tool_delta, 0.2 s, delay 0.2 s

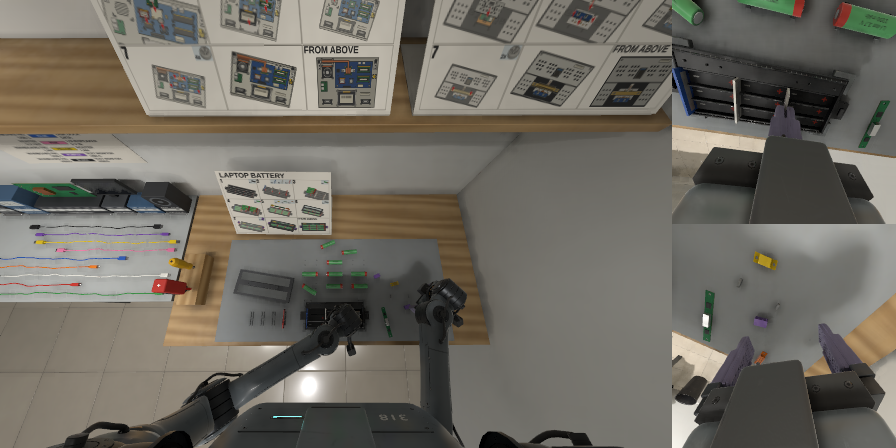R 314 860 42, 0 100 0, 70 0 71, 94. L 29 900 -25, 0 100 0, 100 0 1, 2. Base. Head 0 69. Camera 948, 0 93 36, 100 0 0

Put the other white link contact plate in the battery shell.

R500500500 L500500509500500500498 B500500500 E500500
